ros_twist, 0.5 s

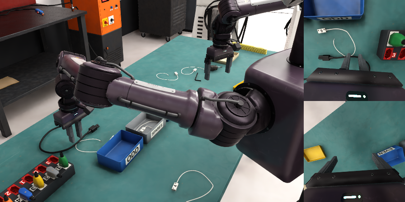R 483 -171 168, 0 0 -100, 0 100 0, 110. L 552 447 60, 0 0 -100, -35 94 0, 24. Base. Camera -266 650 685, 72 -47 -52, -55 -83 -1

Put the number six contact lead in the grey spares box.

right_twist: {linear: {x: 0.000, y: 0.000, z: 0.000}, angular: {x: 0.00, y: 0.00, z: 0.00}}
right_gripper: {position: 0.110}
left_twist: {linear: {x: -0.007, y: -0.001, z: -0.088}, angular: {x: -0.01, y: 0.01, z: 0.00}}
left_gripper: {position: 0.024}
cmd_vel: {linear: {x: 0.000, y: 0.000}, angular: {z: 0.000}}
